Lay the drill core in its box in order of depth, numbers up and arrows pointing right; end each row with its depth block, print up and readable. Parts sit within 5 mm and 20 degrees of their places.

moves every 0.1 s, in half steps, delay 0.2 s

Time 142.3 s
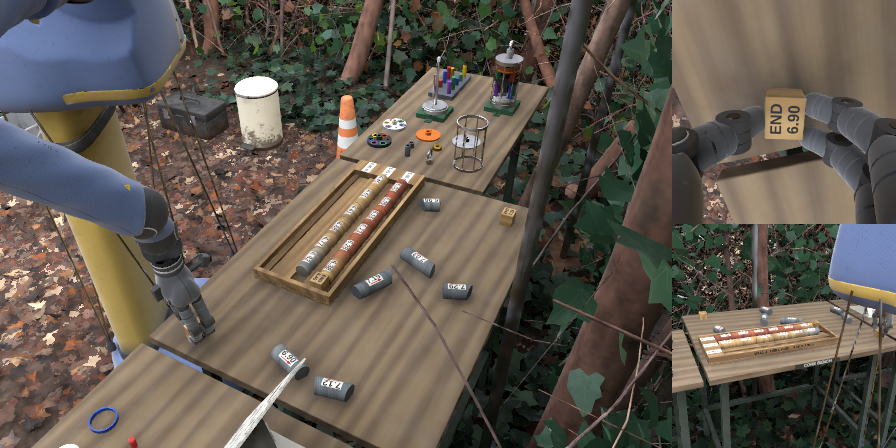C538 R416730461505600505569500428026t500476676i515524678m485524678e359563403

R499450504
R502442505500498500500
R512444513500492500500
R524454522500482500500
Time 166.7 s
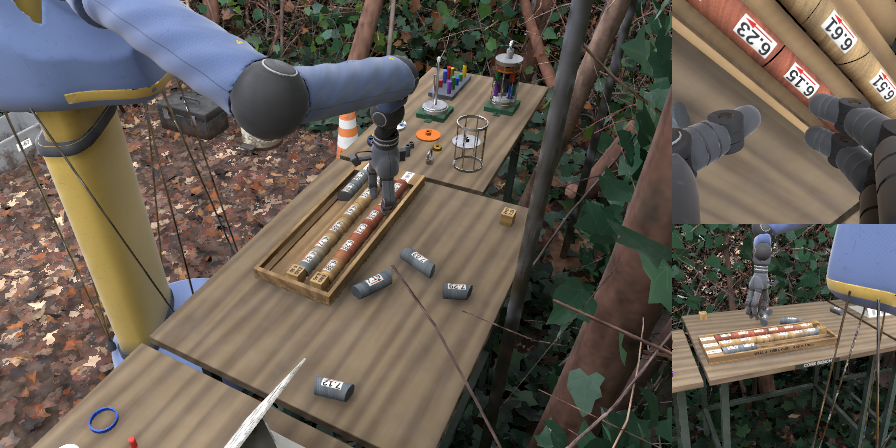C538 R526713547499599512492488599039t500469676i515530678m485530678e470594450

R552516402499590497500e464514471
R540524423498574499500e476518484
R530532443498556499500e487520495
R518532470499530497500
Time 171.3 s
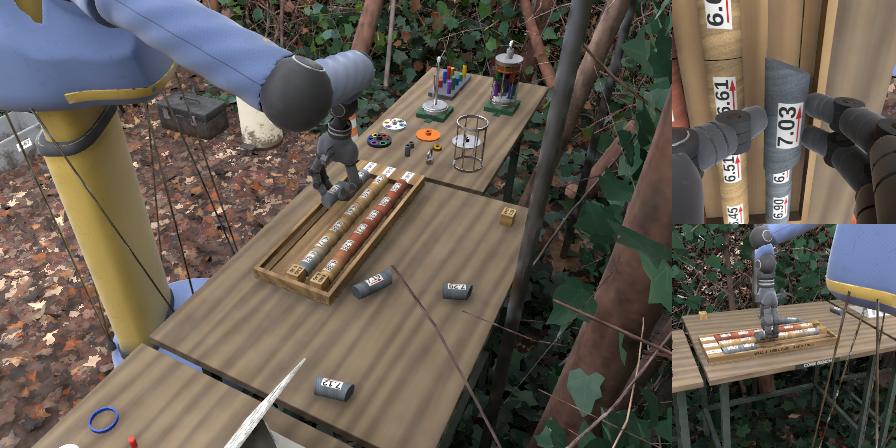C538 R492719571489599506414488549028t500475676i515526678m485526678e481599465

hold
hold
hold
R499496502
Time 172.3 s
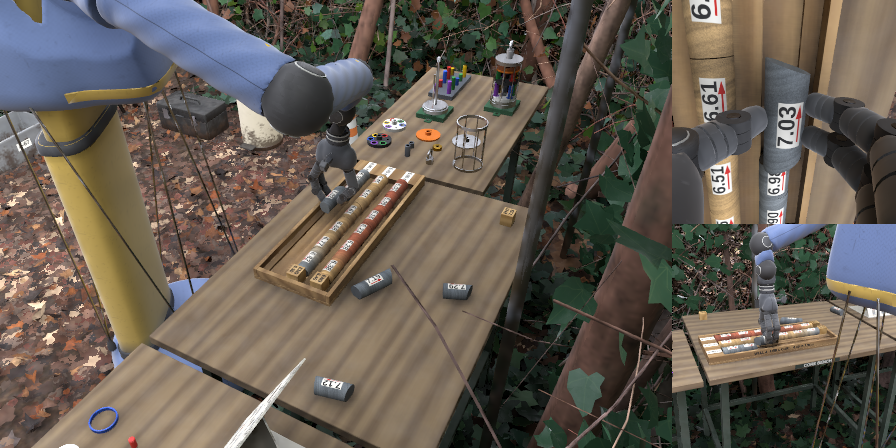C538 R492723571490599506413488548028t500475676i515526678m485526678e481602467

R505520508
R505522508
R503516508
R500510506
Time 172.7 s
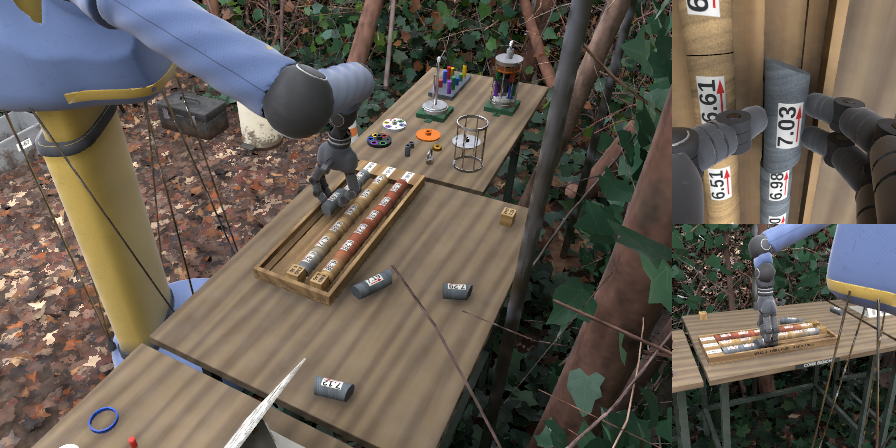C538 R493726572489599506413488548028t500475676i515526678m485526678e481603468

R500504506
hold
hold
hold
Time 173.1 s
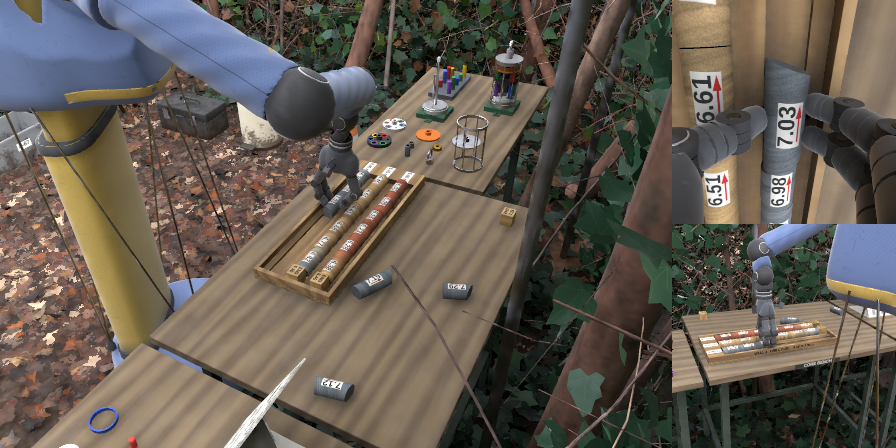C538 R493729573489599506413488548028t500475676i515525678m485525678e482605469

R500498500t500514495i500489497m500489497
Rt500499500i500499500m500499500
Rt500499500i500501500m500501500
R499492502t500498500i500503500m500503500
R500478500t500498500i500504500m500504500
R500462496500502500500i500502500m500502500
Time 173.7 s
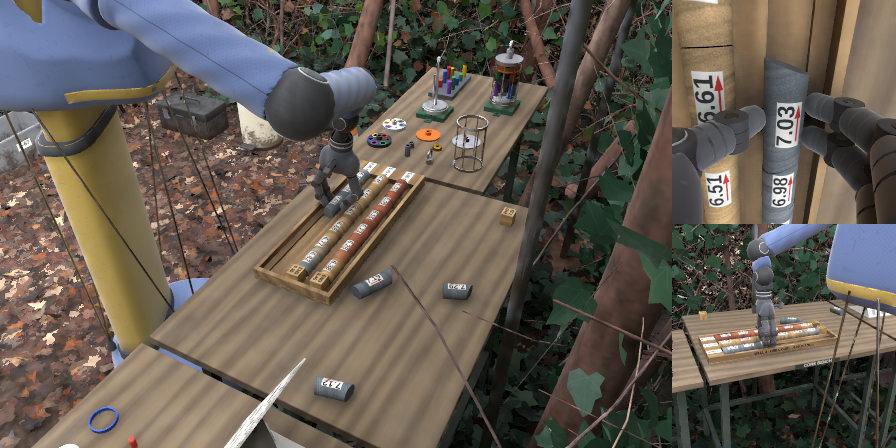C538 R494729573489599506413488548031t500473676i515526678m485526678e482605469

R497444475t500497500i500501500m500501500
R495436447500504500500i500501500m500501500
R496444413500508500500e454452418
R497462390500514500500t500499500e434454402
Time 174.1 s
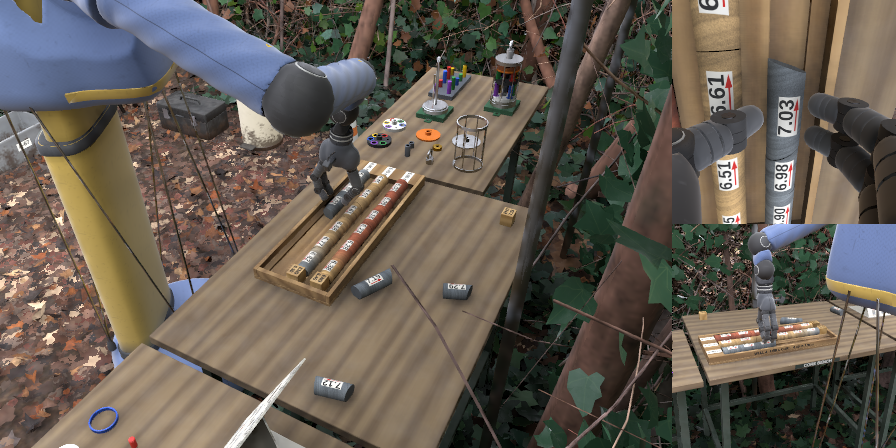C538 R494722571490599506414488549036t500471676i515529678m485529678e481601466

R497478379499522502500
R495488376499528502500
R496494375500534500500
R496496375500536500500e401474416
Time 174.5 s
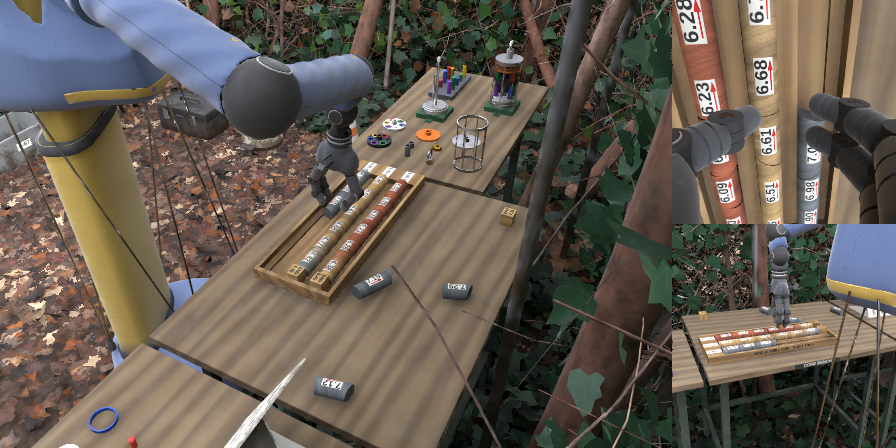C538 R493713548491599507419488558039t500469676i515530678m485530678e467592446

R497498377500538500500
R497498377498538499500
R495498376498538499500
R495496378500536500500
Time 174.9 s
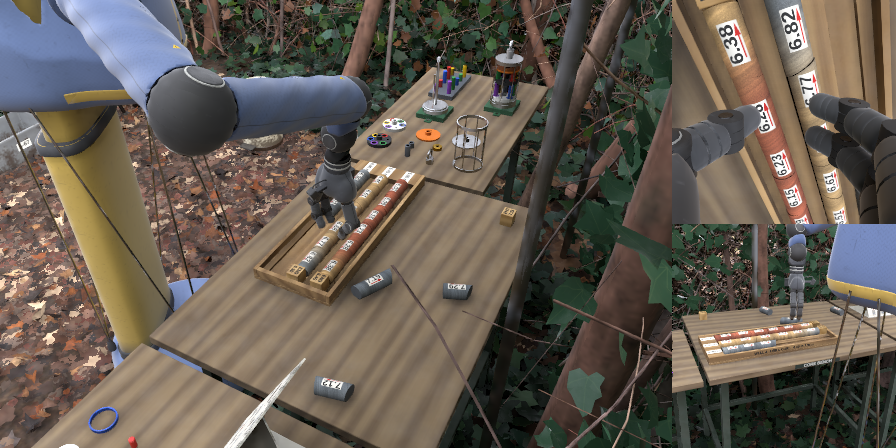C538 R493712520493599510438487577039t500469676i515530678m485530678e446586427

R495496376500536500500e413472454
R496496375498538499500e417472460
R497496377498538499500e419476465
R496498375498538499500e425480472
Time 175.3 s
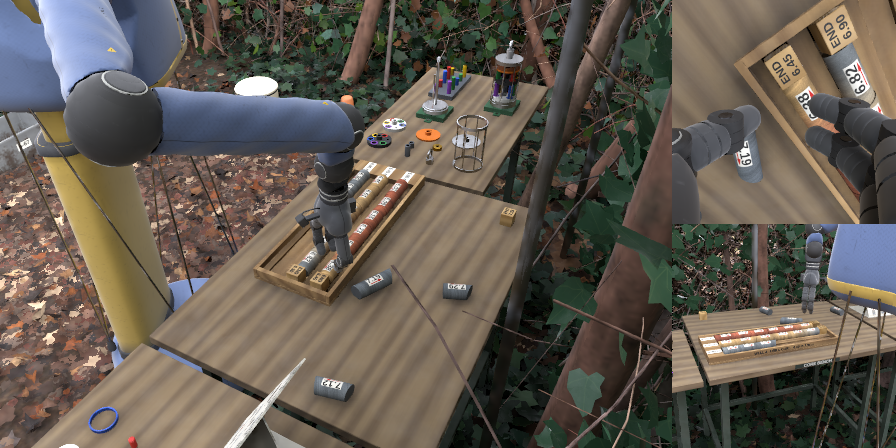C538 R492713492495599512462487592039t500469676i515530678m485530678e425581415

R496496375500538500500e430480476
R496496375500538500500
R495498378498536499500
R495502378498536499500
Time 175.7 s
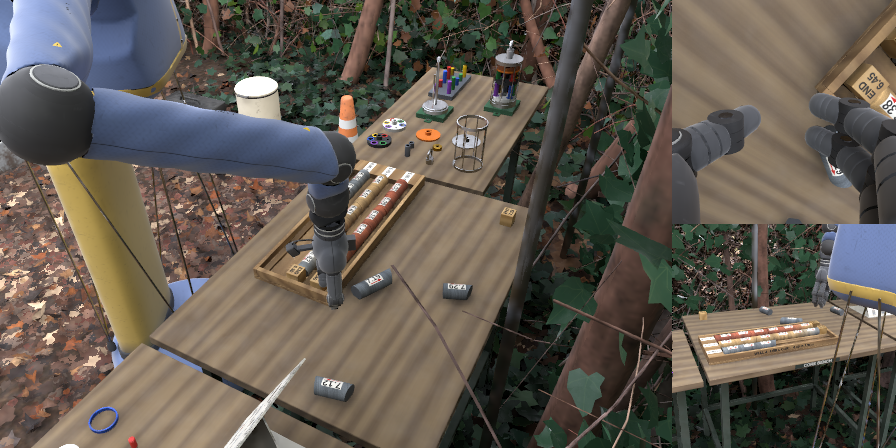C538 R492713465499599513490487599039t500469676i515530678m485530678e408576409

R496508385498532499500
R495516393498526499500
R497524418499520497500
R497528439499514497500
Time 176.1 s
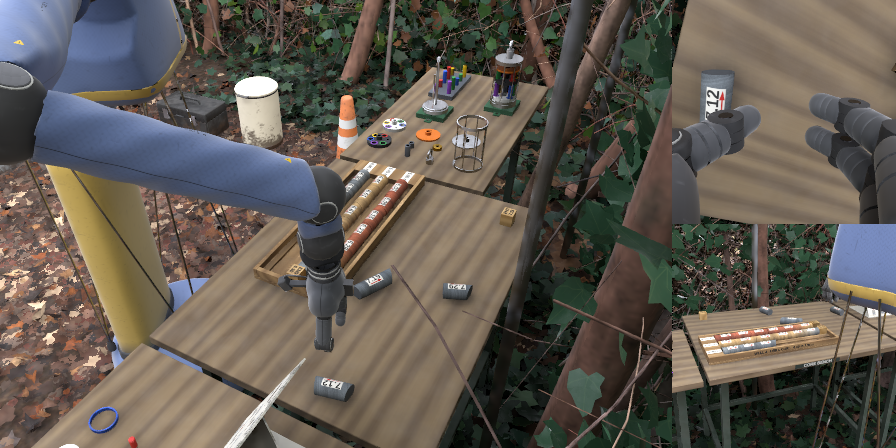C538 R492714437502599513517487598039t500469676i515530678m485530678e398574406

R496528464498508499500
R499522487
R499512497
hold
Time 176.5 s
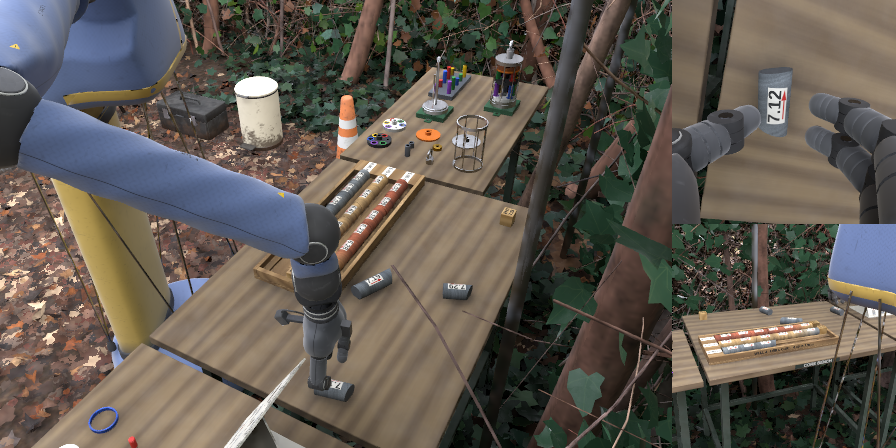C538 R492721423503599513528487595039t500469676i515530678m485530678e396575406

hold
hold
hold
R501506503e516502504
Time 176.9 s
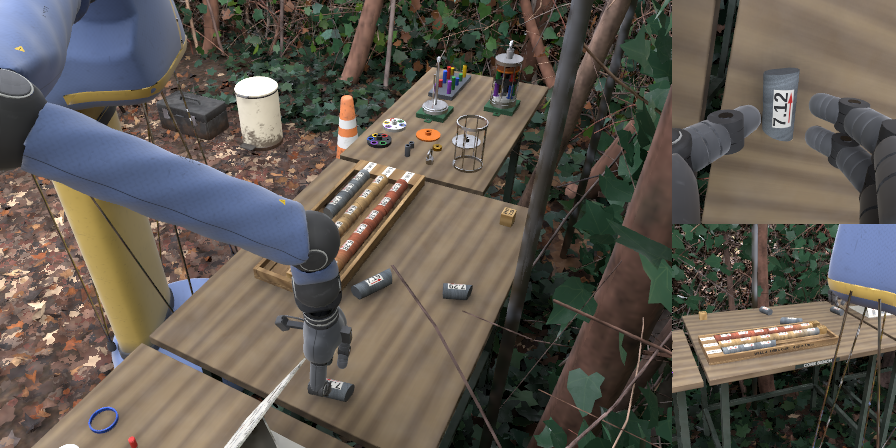C538 R492723422504599512528487595039t500469676i515530678m485530678e397576406

R501518503500502500500
R501528503
R499534502
R498528499498500499500
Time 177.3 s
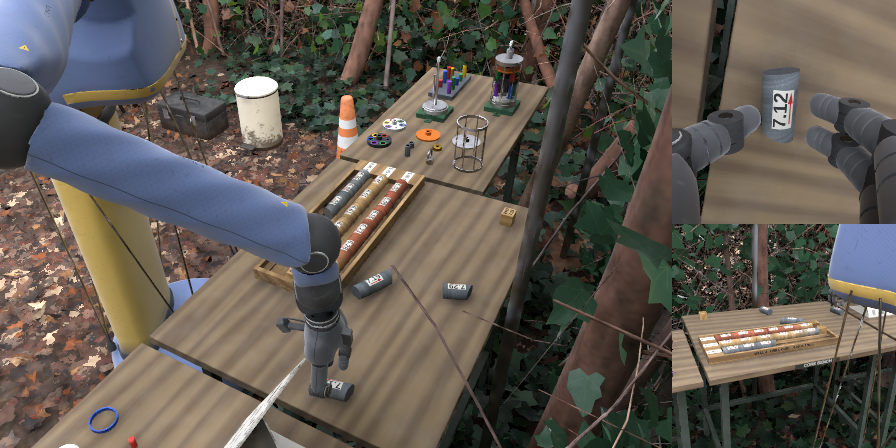C538 R492725422503599512529487595039t500469676i515530678m485530678e399576406

R497518501
hold
hold
R497496501
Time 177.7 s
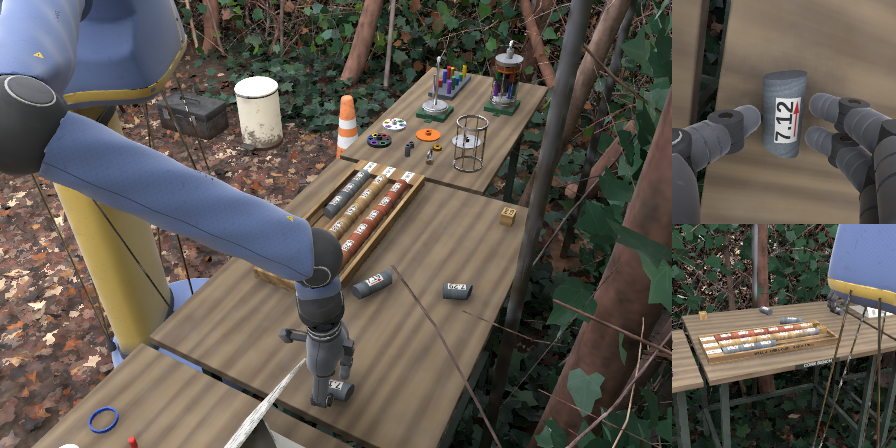C538 R492731422504599512529488595039t500469676i515530678m485530678e401579407

hold
Rt500504500i500496500m500496500
Ri500495500m500495500
Rt500504500i500495500m500495500
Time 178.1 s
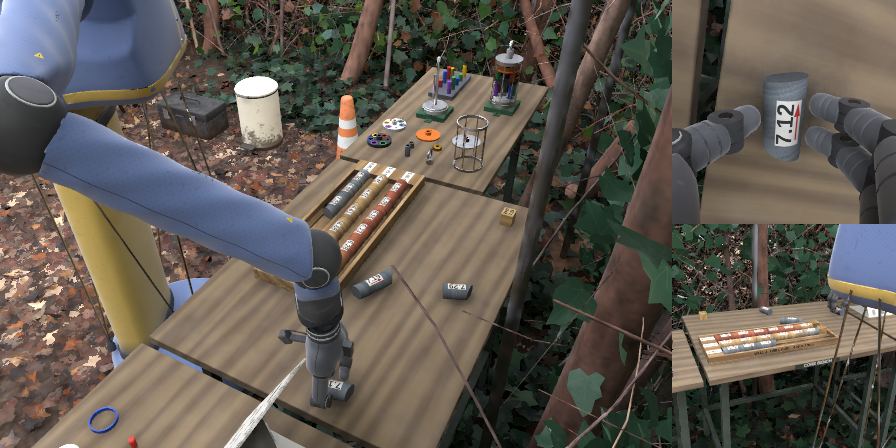C538 R492732422504599512529488595039t500469676i515530678m485530678e401579407

Rt500504500i500495500m500495500
Rt500504499i500496499m500497499
Rt500515495i500489496m500489496
Rt500524490i500482493m500482493
Rt500527489i500480493m500480493
R499494502t500527489i500479493m500479493
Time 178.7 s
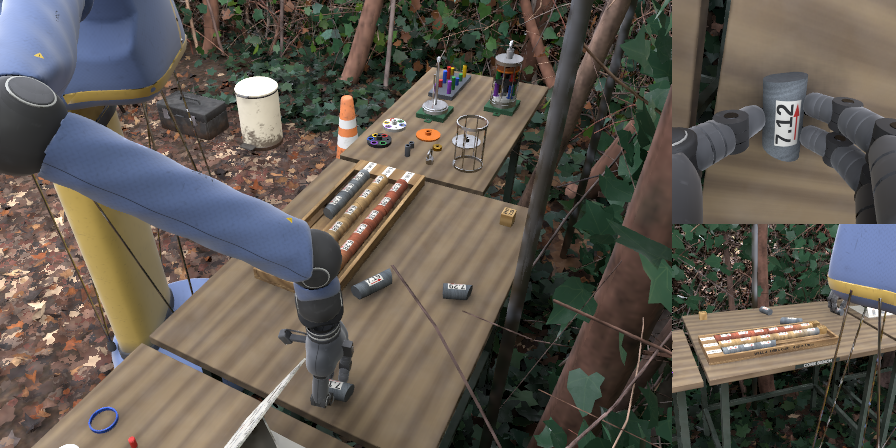C538 R492732422504599512529488595029t500473676i515524678m485525678e401579407

R499478504
R498456506i500479492
R497430514t500526489
R497412531500498500500
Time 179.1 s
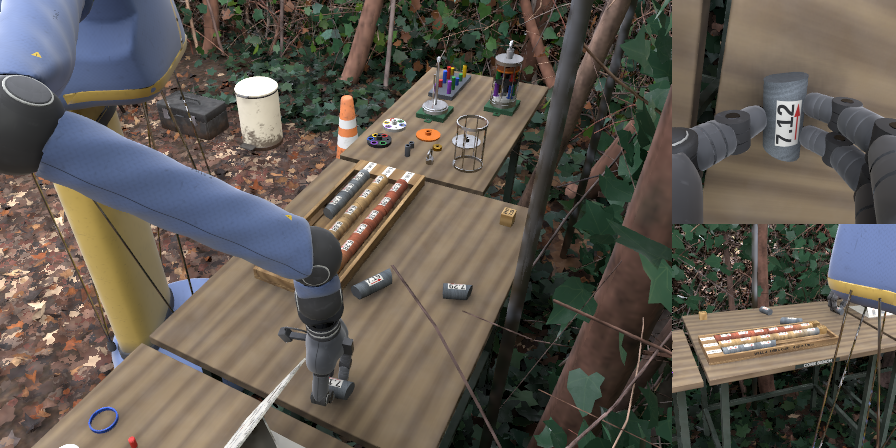C538 R492729422504599511529488595027t500474676i515524678m485524678e401578407

R493422568500492500500
R493442604500486500500
R491464625502476501500t500525490i500480493m500480493
R492480629501466503500e536506507
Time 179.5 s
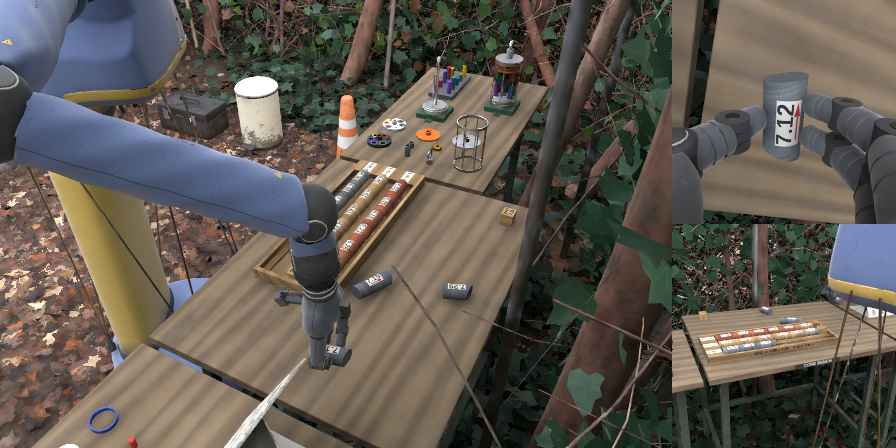C538 R491714433504599511525488596027t500474676i515524678m485524678e395573405

R490492629501460503500e553508512
R492494628502456501500
R489496631502454501500
R487496630500454500500
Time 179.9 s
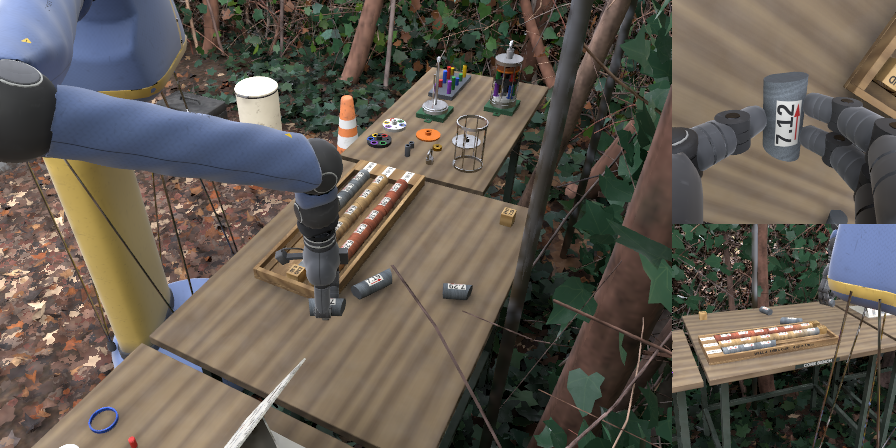C538 R489710460500599512499488599027t500474676i515524678m485524678e401574406

R489496631500454500500
R489496631501454503500
R489498631501454503500e588522538
R489498631500456500500e594522546
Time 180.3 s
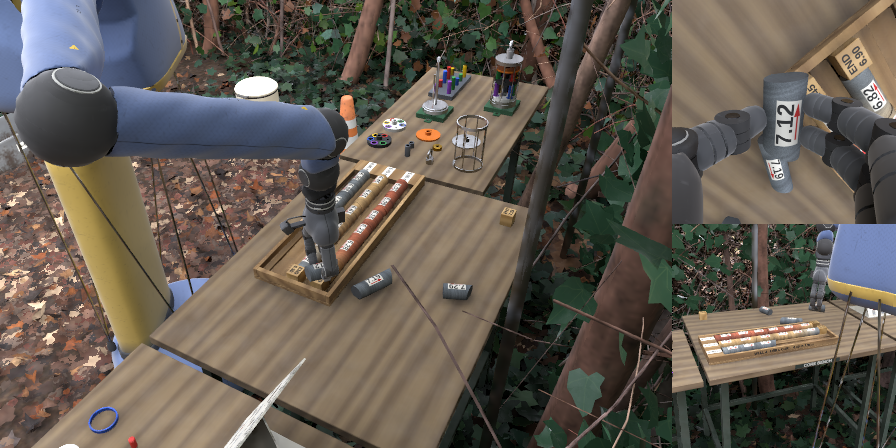C538 R487710488496599511465489593027t500474676i515524678m485524678e415579411

R492496629500456500500e594526551
R490498629502454501500e597530560
R490500629502456501500e599528567
R489504626500460500500e600528576
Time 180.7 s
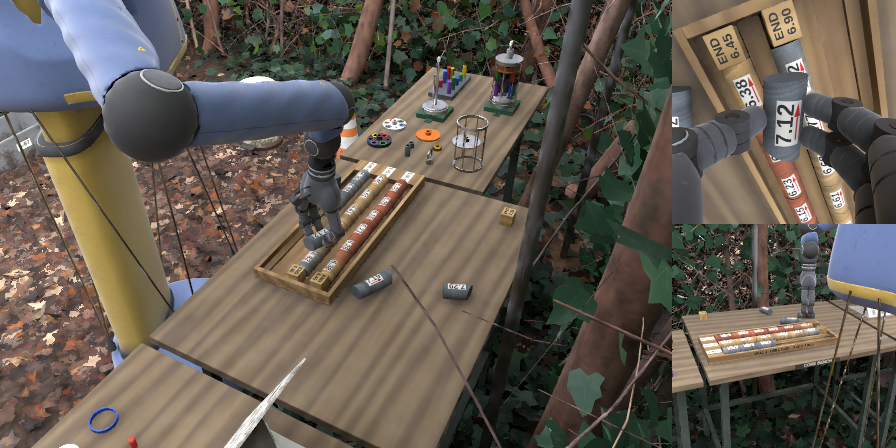C538 R485710517492599509435488575027t500474676i515524678m485524678e437584421

R488514622500466500500
R489524609502472501500
R491534586502482501500
R493538557500492500500
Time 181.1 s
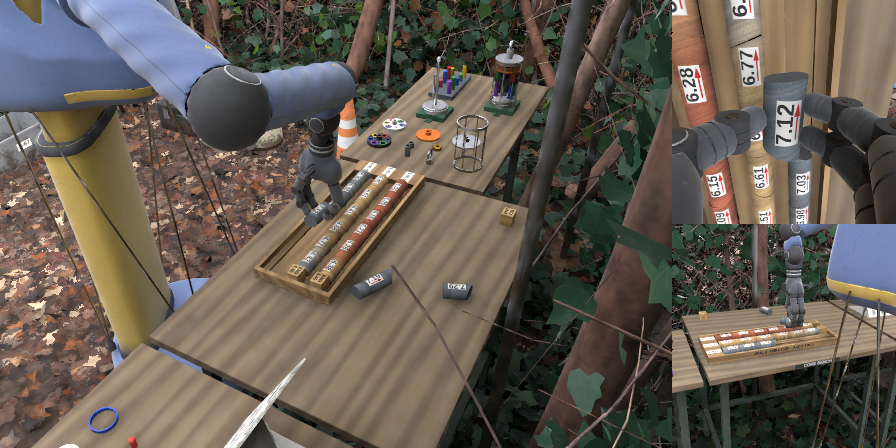C538 R483713543490599506416488554027t500474676i515524678m485524678e459591438

R495536530
R498528512
R497514503
hold
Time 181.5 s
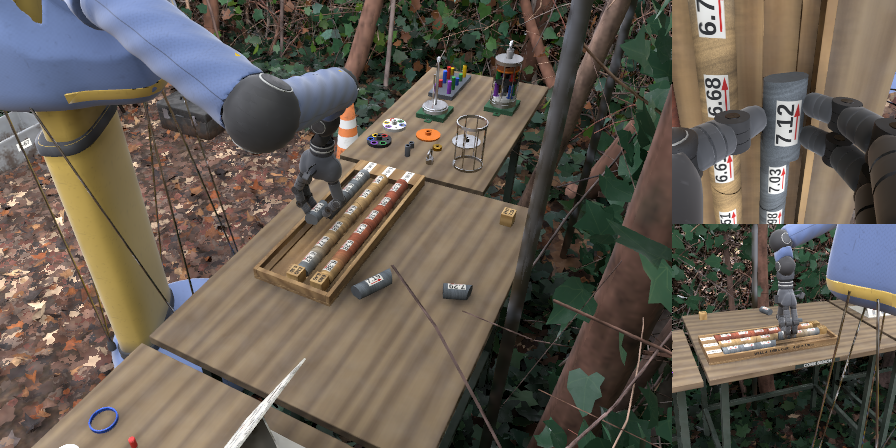C538 R482721554489599506413488548027t500474676i515524678m485524678e468599450

hold
hold
hold
R502510505
R503522508e505506508
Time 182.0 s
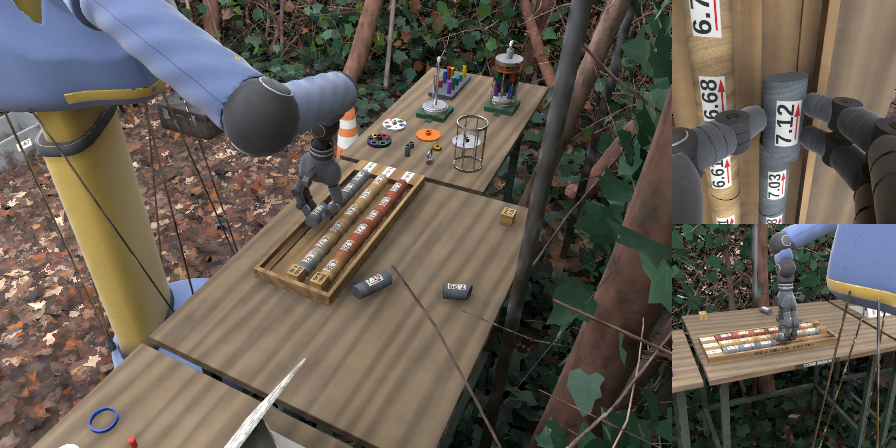C538 R482723554489599506413488548027t500474676i515524678m485524678e468601450

R503524510e505510510
R505516508
R502510507
R498504506
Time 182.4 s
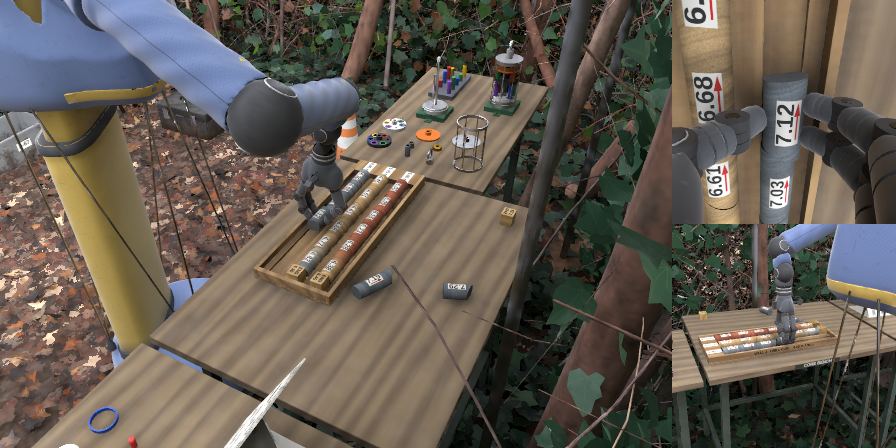C538 R483728555489599506413488548027t500474676i515524678m485524678e469602452

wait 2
R499498502t500519493i500485495m500485495
Rt500506498i500495499m500495499
R500496500t500499500i500501500m500501500
R500492500t500498500i500502500m500502500
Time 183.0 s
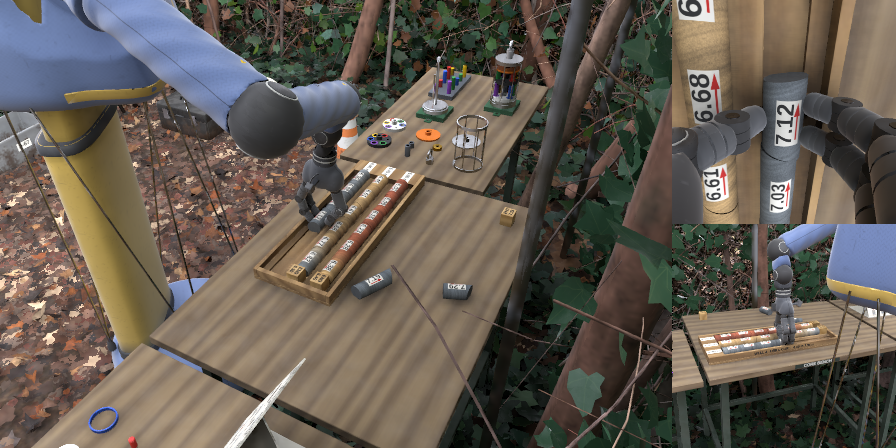C538 R483729556489599506413488548028t500474676i515524678m485524678e470604453

R499476502t500497500i500503500m500503500
R500460500i500503500m500503500
R508448486500496500500i500504500m500504500
R518444470500486500500t500499500
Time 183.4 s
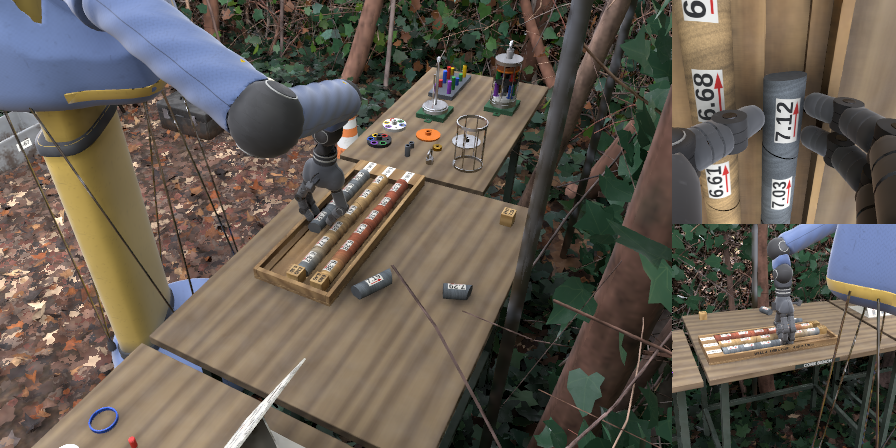C538 R484727556489599506413488548032t500471676i515526678m485526678e470603453

R524454458499468502500t500499500
R530466449499448504500e501456485
R531478446500428504500t500499500e507458494
R533484446500416504500
